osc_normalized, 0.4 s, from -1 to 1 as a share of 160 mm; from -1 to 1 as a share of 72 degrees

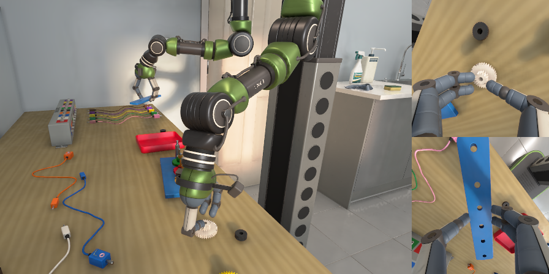R 424 -367 145, -2 1 -100, -77 64 2, 33, tips 0 -25 145, 12 25 146, -12 25 146. L 461 391 26, -23 -20 -95, 72 63 -30, 18, tips 0 18 129, 12 -17 131, -12 -17 131. Base. Camera 649 807 374, -38 -86 -33, -92 40 2

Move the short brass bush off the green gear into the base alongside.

[0.000, 0.000, 0.000, 0.000, 0.000, 0.000, 0.71, 0.000, 0.000, 0.000, 0.000, 0.000, 0.000, 0.000, 0.000, 0.000, -0.050, -0.365, 0.306, 0.021, -0.033, -0.119, 0.66, 0.000, 0.000, 0.000, 0.000, 0.000, 0.000, 0.000, 0.000, 0.000, 0.000, 0.000, 0.000]
